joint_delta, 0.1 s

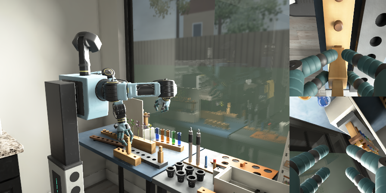R joints 93 45 -103 87 119 -40 -101, 597 -96 286, 30 64 -70, -66 67 33, 23, tips 19 -20 131, 19 19 131, -19 19 131, -19 -20 131. L joints 102 -7 -128 111 -103 37 123, 267 -94 115, 0 -24 -97, 100 0 0, 4, tips 19 12 128, 19 -8 127, -19 -19 130, -19 19 130. Torso joints 804. Base. Camera -636 -1184 673, 69 70 -18, 71 -71 -2

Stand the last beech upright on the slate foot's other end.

R500499500499500500501499t500500500i500500500m500501501 L534549510533536503454499t500500499i500501499m500512496r500488496
